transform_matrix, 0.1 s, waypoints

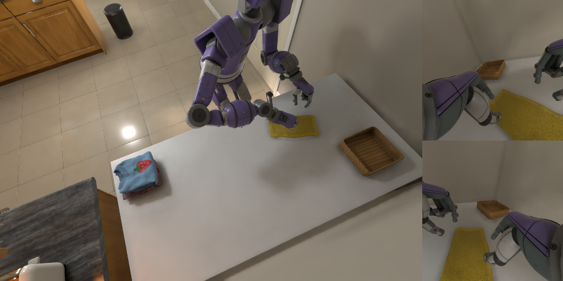R 424 -121 919, 6 42 -90, 97 18 15, 21, tips 15 22 124, 15 72 126, 6 44 74, -10 40 66. L 413 13 920, 21 -26 -94, -97 -17 -17, 20, tips 15 -22 124, 15 -72 126, 6 -43 74, -10 -41 66. Base. Camera 565 -756 1833, -37 30 -88, 75 66 -9
right matrix: -0.226 0.972 0.062 0.424 0.888 0.179 0.424 -0.121 0.401 0.151 -0.904 0.919; gripper: 0.021; thumb: 0.015 0.022 0.124; index: 0.015 0.072 0.126; middle: 0.006 0.044 0.074; ring: -0.010 0.040 0.066
left matrix: 0.118 -0.970 0.212 0.413 -0.951 -0.172 -0.258 0.013 0.287 -0.171 -0.943 0.920; gripper: 0.020; thumb: 0.015 -0.022 0.124; index: 0.015 -0.072 0.126; middle: 0.006 -0.043 0.074; ring: -0.010 -0.041 0.066
base: 0.000 0.000 0.000

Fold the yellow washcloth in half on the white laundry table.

right matrix: -0.282 0.959 0.020 0.433 0.872 0.247 0.422 -0.122 0.400 0.137 -0.906 0.917; thumb: 0.015 0.023 0.125; index: 0.015 0.071 0.125; middle: 0.006 0.044 0.073; ring: -0.010 0.041 0.065
left matrix: 0.192 -0.957 0.218 0.410 -0.934 -0.246 -0.260 0.005 0.303 -0.154 -0.941 0.923; gripper: 0.021; thumb: 0.015 -0.023 0.124; index: 0.015 -0.071 0.126; middle: 0.007 -0.043 0.074; ring: -0.010 -0.040 0.065
